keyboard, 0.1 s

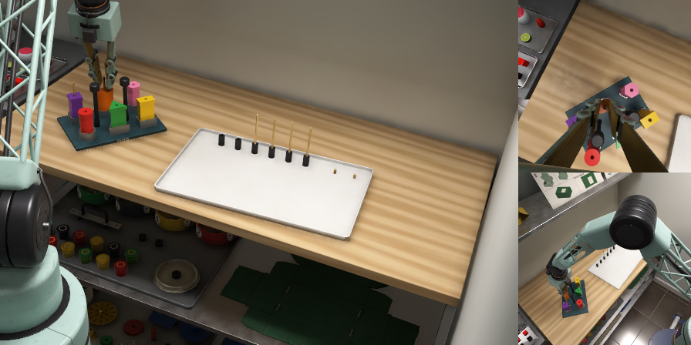R -375 1002 1847, 3 98 20, 99 0 -14, 22. Base. Camera 1987, 4 57 82, 100 -7 0

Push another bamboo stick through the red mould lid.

> d1 r16
